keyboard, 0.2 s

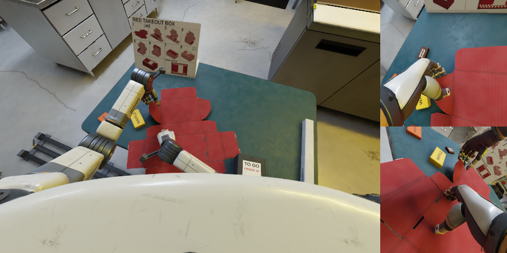R -125 692 260, 0 100 2, -37 -2 93, 89, tips 11 -8 123, 21 98 125, 4 95 124, -12 99 122, -28 99 105. L -189 645 494, 29 93 -21, 60 -35 -72, 33, tips 15 -24 124, 21 -73 126, 4 -72 126, -12 -71 122, -28 -72 109. Base. Head 0 62. Camera 1457, 0 88 47, 100 0 0

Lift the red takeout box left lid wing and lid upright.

R> x3 L> a1 s4 e8 j1 x13 middle 0 1 0
